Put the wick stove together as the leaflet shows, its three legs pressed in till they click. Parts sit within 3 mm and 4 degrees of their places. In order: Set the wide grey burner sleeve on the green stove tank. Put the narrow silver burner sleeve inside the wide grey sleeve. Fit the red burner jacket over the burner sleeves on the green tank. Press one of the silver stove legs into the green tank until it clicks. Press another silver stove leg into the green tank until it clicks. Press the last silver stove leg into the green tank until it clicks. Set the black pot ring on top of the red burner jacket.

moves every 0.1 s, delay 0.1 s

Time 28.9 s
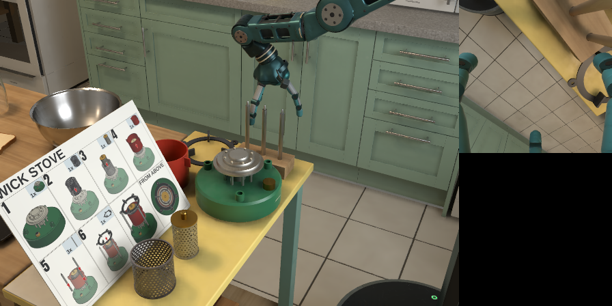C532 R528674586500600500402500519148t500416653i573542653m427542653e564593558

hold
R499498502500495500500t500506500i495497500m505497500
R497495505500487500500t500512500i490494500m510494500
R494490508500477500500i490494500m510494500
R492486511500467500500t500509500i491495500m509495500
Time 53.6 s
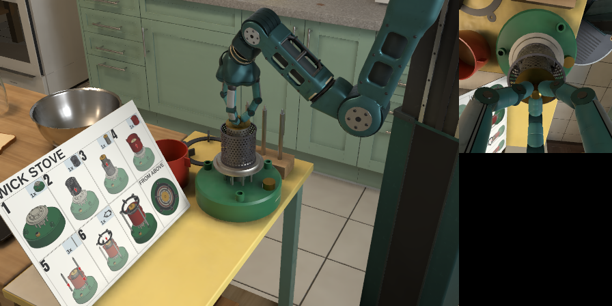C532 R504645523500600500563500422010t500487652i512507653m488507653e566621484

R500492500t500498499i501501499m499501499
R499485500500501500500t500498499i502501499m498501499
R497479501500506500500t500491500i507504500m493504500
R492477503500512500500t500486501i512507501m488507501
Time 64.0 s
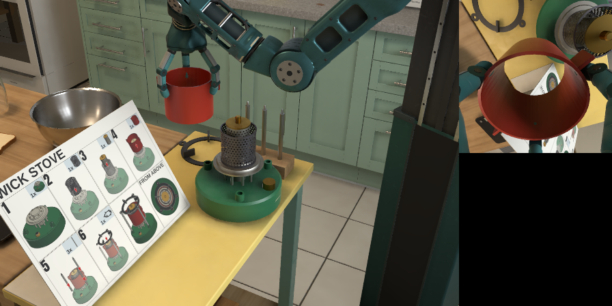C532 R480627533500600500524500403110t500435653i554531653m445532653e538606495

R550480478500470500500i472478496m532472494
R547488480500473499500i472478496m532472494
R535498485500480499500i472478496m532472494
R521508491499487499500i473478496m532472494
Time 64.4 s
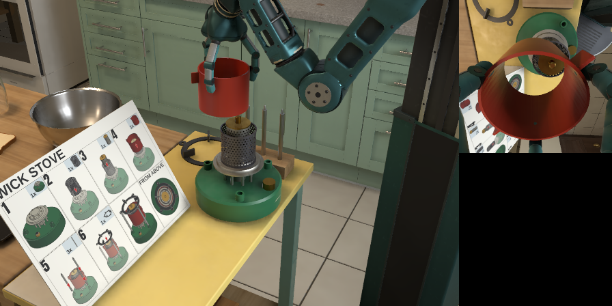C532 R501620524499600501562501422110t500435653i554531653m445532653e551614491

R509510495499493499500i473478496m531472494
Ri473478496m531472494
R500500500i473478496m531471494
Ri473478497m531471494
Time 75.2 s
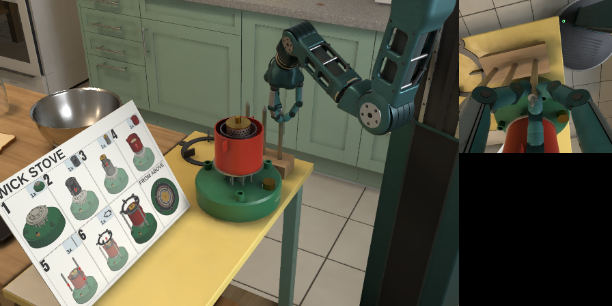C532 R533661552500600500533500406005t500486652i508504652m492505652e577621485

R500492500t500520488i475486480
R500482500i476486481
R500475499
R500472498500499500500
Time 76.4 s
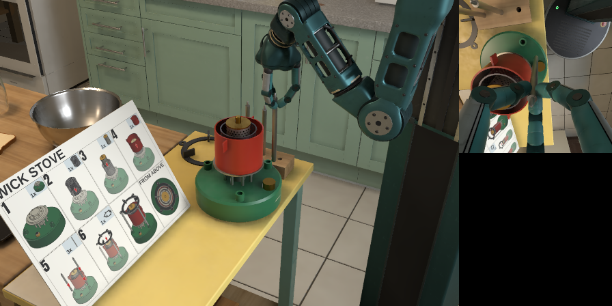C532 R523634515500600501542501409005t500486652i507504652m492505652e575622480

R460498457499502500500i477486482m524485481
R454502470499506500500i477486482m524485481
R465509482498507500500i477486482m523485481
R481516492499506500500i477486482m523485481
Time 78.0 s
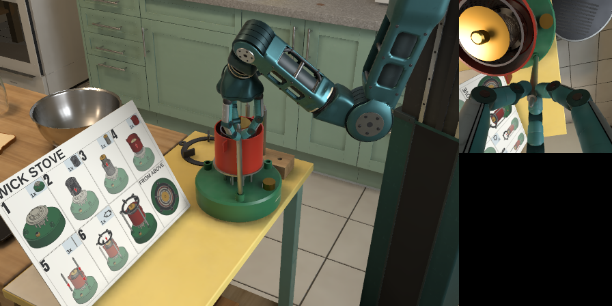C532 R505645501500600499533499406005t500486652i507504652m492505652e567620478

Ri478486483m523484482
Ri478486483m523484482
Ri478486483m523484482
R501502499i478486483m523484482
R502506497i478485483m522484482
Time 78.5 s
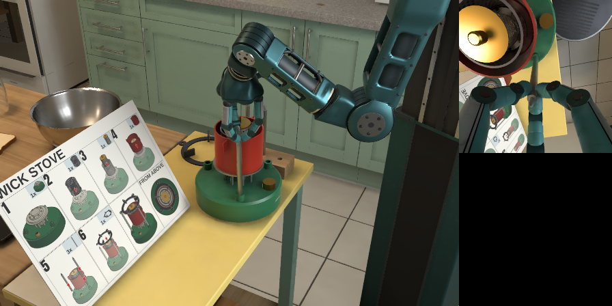C532 R505645501500600500533500406005t500486652i507504652m492505652e567620478

R502509497i478485483m522484482
R501511498i478485483m522483482
R500510499i478485483m522483482
R500507499i478485483m522483482
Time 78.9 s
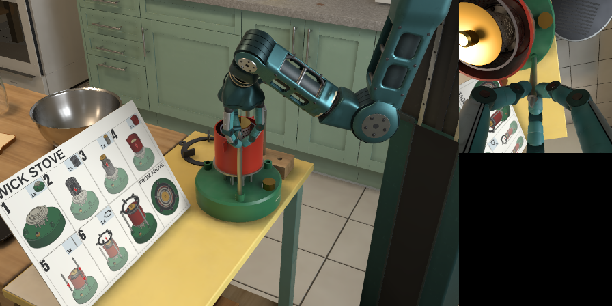C532 R505648500500600500533500406005t500486652i507504652m492505652e570621477

R500505500i478485483m522483482
R500500500i478485483m522483482
R500496500i478485483m522483482
Ri478485483m522483482
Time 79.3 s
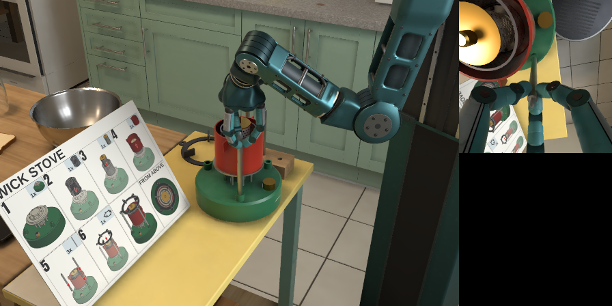C532 R505648500500600500533500406005t500486652i507504652m492505652e569621477

Ri478485483m522483482
Ri478485483m522483482
R500497500i478485483m522483482
R500498500i479485483m522483482
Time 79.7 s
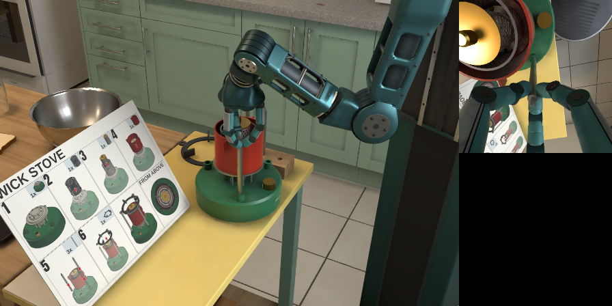C532 R505648500500600500533500406005t500486652i507504652m492505652e569621477

R500501500i478485483m522483482
R500502500i478485483m522483482
R500502500i478485483m522482482
Ri479485483m522482482
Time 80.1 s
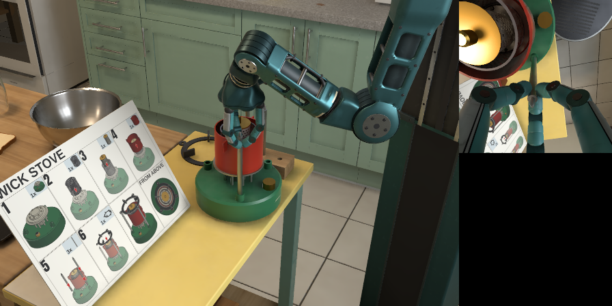C532 R505648500500600500533500406005t500486652i507504652m492505652e569621477

Ri479485483m522482482
Ri479485483m522482482
Rt500513493i486490491m514489490
R500501500t500502499i497498499m503498499
Rt500499500i501500500m499500500
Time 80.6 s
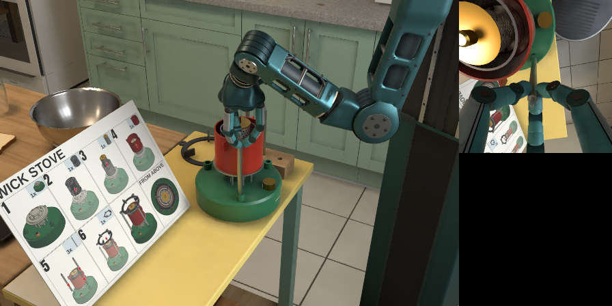C532 R505648500500600500533500406007t500484652i508505653m491505652e569621477

R500500500t500499500i501501500m499501500
R500495500t500498499i502501499m499501499
R500486500i502501499m498501499
R501476502t500493500i510506500m491505500
R502469506t500491500i512507500m489506500
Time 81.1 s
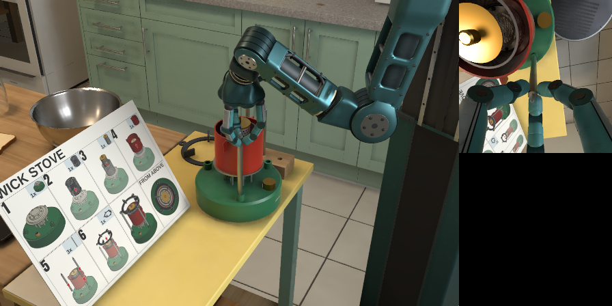C532 R505644500500600500533500406011t500482651i510506652m489506652e566620478

R505473516t500493501i510506501
R511487536t500498500
R516500554m498501501
R519507562t500501500
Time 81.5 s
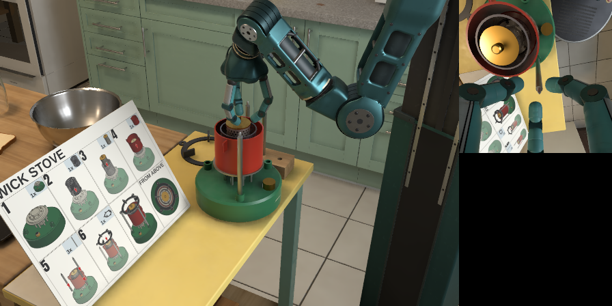C532 R509635511500600499533499406032t500475652i521512653m479512652e564619483

R520510564501500500500
R520510564
R519512562
R518515560
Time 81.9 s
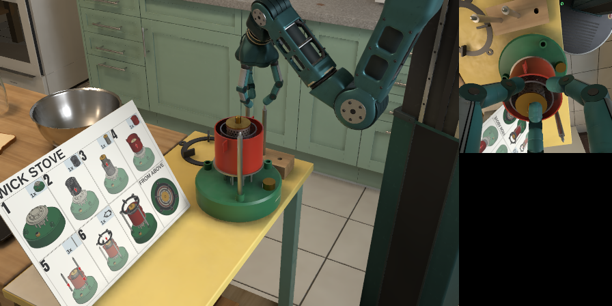C532 R517639539500600499533499406032t500475652i521512653m479512653e566619491

R516519551
R510524531
R504523513
R501513503
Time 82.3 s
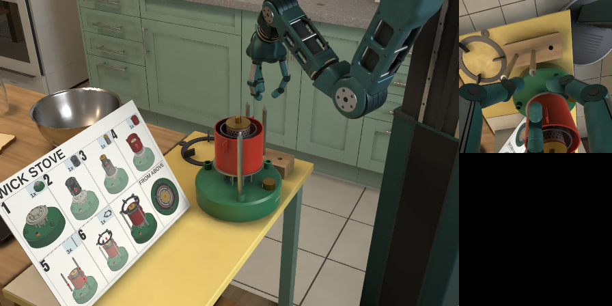C532 R522648558500600499533499406032t500475652i521512653m479512653e567618496

hold
hold
hold
R499511500
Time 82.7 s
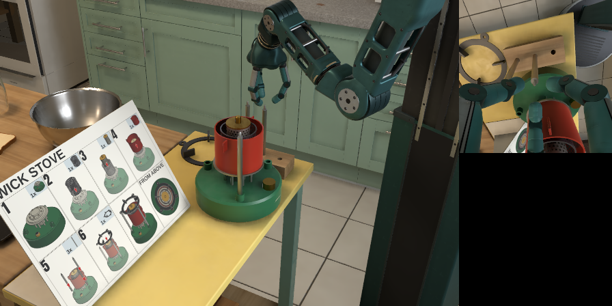C532 R522650558500600500533500406032t500475652i521512653m479512653e567618495

R499522500
R500525500
R500522500
R500513500
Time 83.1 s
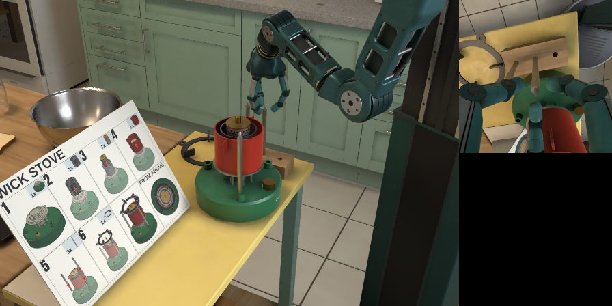C532 R522659558500600500533500406032t500475652i521512653m479512653e569619493

hold
hold
hold
Rt500504501i495497500m505497500
hold
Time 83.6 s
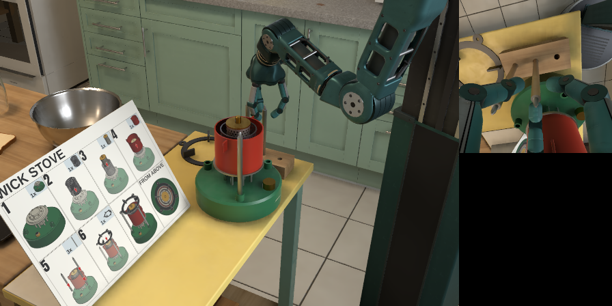C532 R522661558500600500533500406032t500476652i521512653m479512653e569619493

Rt500505500m505497500
Rt500506500i495497500m505497500
Rt500506500i495497500m505497500
Rt500505500i495497500m505497500
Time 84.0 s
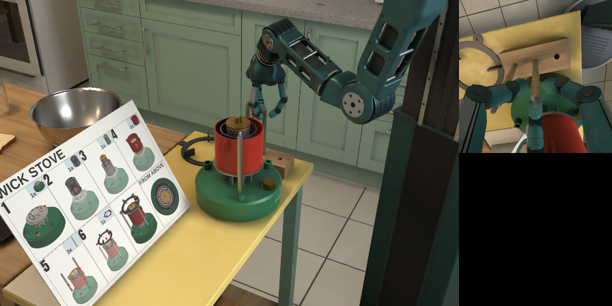C532 R522661558500600500533500406019t500482653i515509653m485509653e569619493

Rt500506500i495497500m506497500
Rt500506500i495497500m505497500
Rt500506499i495497499m506497499
Rt500505497i493496496m507496496
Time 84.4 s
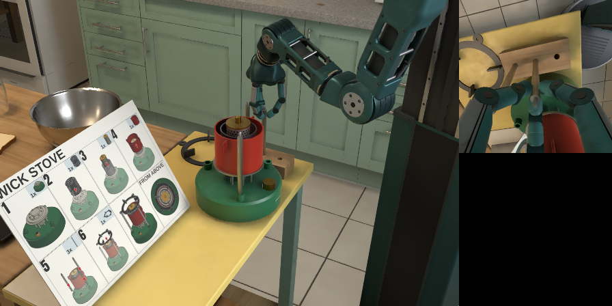C532 R522661558500600500533500406009t500488654i511506654m489506654e569619493

Rt500512492i483490488m517490488
Rt500519487i475485480m526485479
R500495500t500521487i474485480m527485479
R500485500t500520488m526485480
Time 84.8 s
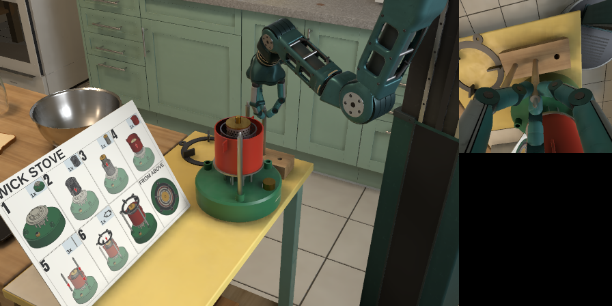C532 R522661558500600500533500406005t500489652i509505652m491505652e569619493

R500477499
R500474499
R494472496
R483471491
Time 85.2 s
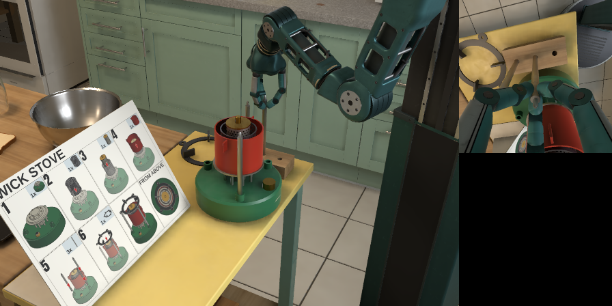C532 R522651558500600500533500406005t500489652i509505652m491505652e567618495

R470474483
R458479475
R451482471
R450483469
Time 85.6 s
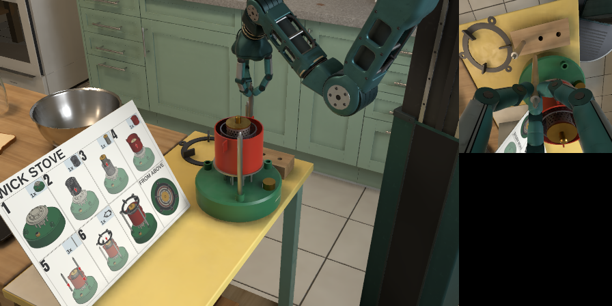C532 R507640549500600500533500406005t500489652i509505652m491505652e556615496

R454485470
R459489472
R469498478
R483510487
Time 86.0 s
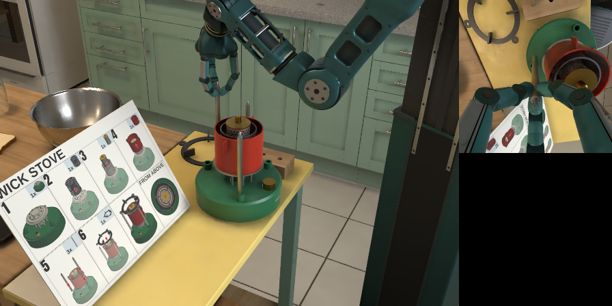C532 R488635536500600500533500406005t500489652i509505652m491505652e544610494

R493513494
hold
R500501500
hold
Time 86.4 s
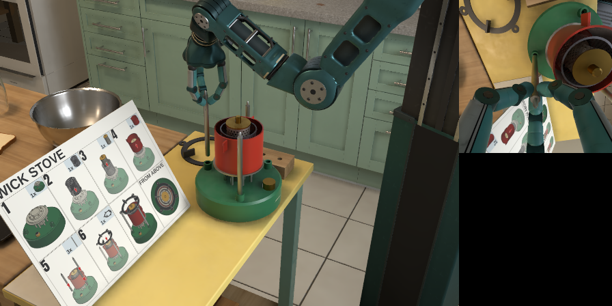C532 R485639533500600500533500406005t500489652i509505652m491505652e545611493

hold
R500505499
R500509498
R500511499
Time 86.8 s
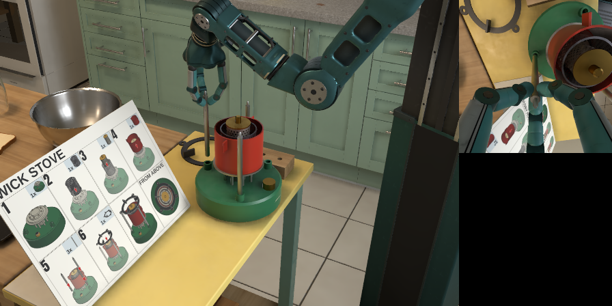C532 R485640533500600500533500406005t500489652i509505652m491505652e545611493

R501511499
R501509500
R500507500
R500504500
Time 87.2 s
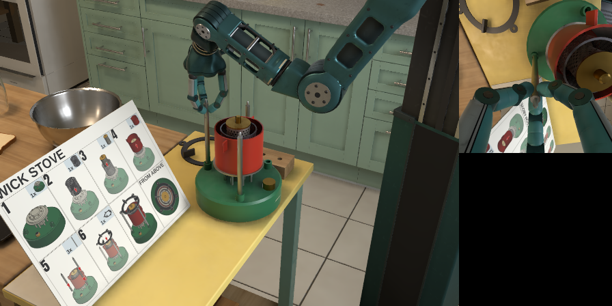C532 R485644533500600500533500406005t500489652i509505652m491505652e547612492

hold
R500500500
hold
R500501500
R500505501
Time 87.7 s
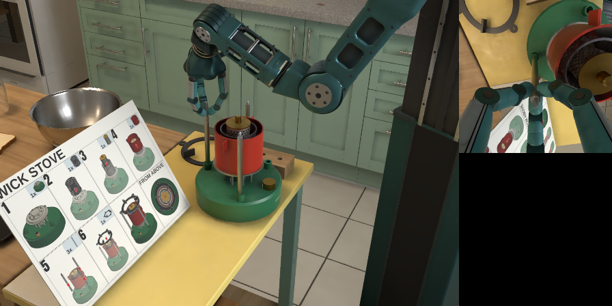C532 R485646533500600500533500406005t500489652i509505652m491505652e547612492

R500509502
R500511501
R500510500
R500509500
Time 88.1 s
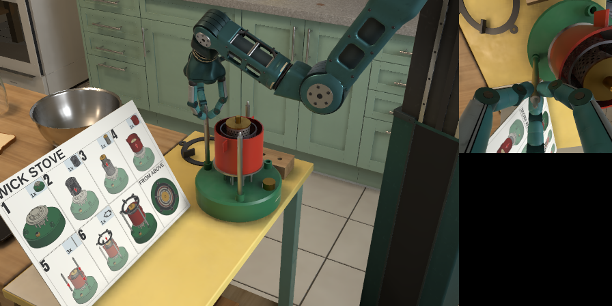C532 R485648534499600500533501406005t500489652i509505652m491505652e548612492

R500507500
R500503500
R500498500
R500498500
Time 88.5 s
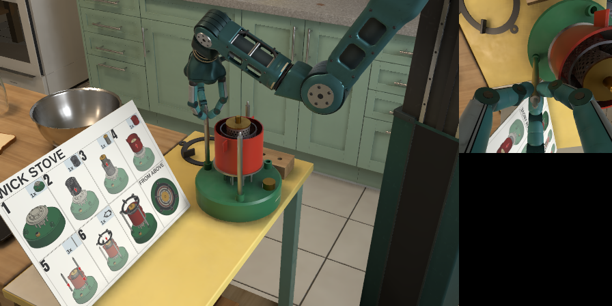C532 R485648534500600500533500406005t500489652i509505652m491505652e548613492

R500498500
hold
hold
R500501500
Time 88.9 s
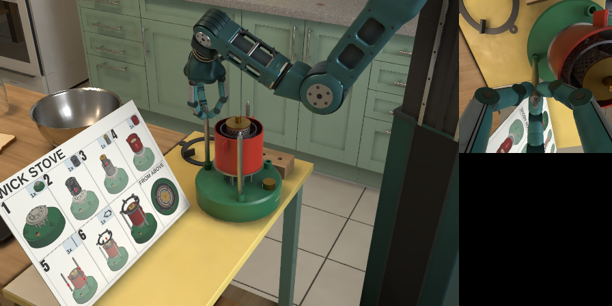C532 R485648534500600500533500406005t500489652i509505652m491505652e548612492

R500503500
R500503500
hold
hold
Rt500510495i486492492m514492492
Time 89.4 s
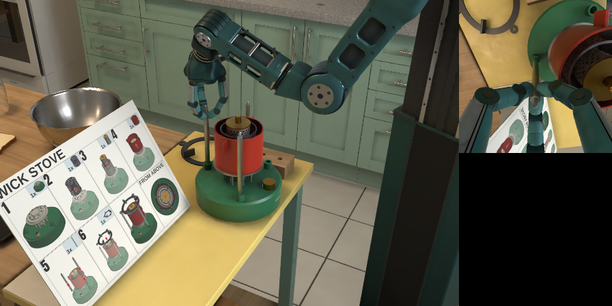C532 R485648534500600500533500406005t500489652i509505652m491505652e548612492

R500502500t500499500i499500500m501500500
R500501500i501500500m499500500
R500499500t500499500i501501500m499501500
R500491500t500499499i501501499m499501499
R500480500t500498499i502501499m498501499
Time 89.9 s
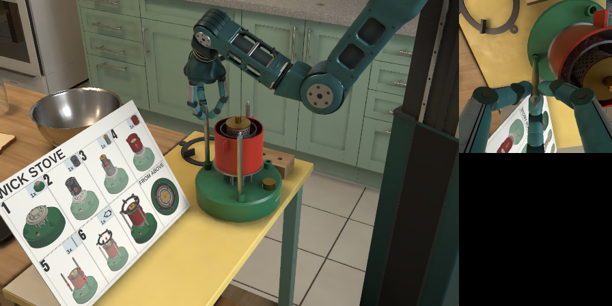C532 R485648534500600500533500406010t500486652i512507653m489507653e547612492

R502472502t500491500i508505499m491505499
R506470506t500490501i510506500m490506500
R517482518i508505501m492505501
R529497532i504502501
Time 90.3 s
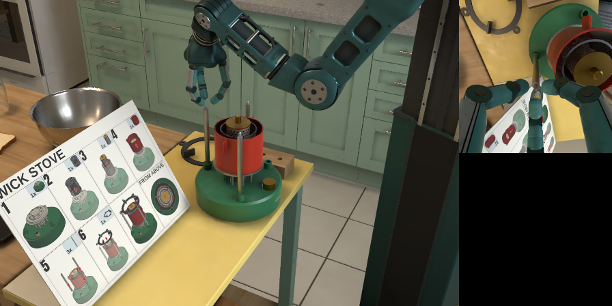C532 R487636536500600500533500406027t500478652i519511652m481511652e545611495

R537509541
R540516544
R539519543
R535521538
